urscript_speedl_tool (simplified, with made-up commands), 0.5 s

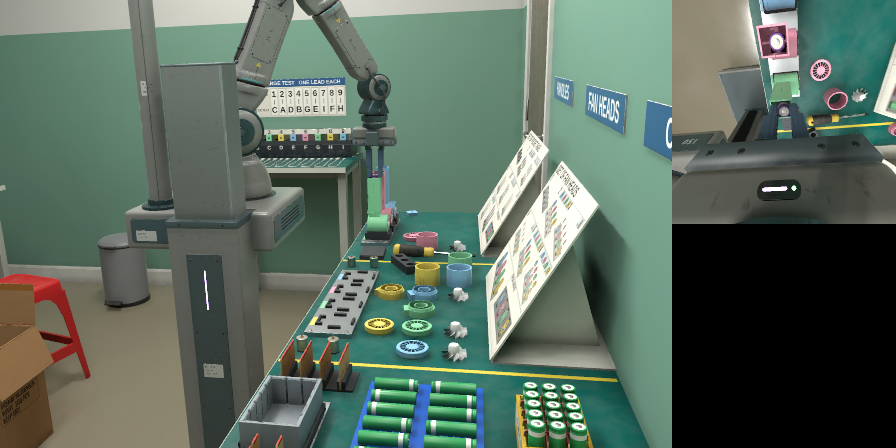R 94 293 1714, -1 100 0, 98 1 -21, 17. Base. Camera 1285, -1 24 97, 100 4 0

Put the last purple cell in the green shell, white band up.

speedl(in_tool([0.000, 0.001, 0.001, 0.01, 0.00, -0.01]), a=5)
rq_move(182)
set_base([0.000, 0.000, 0.000])
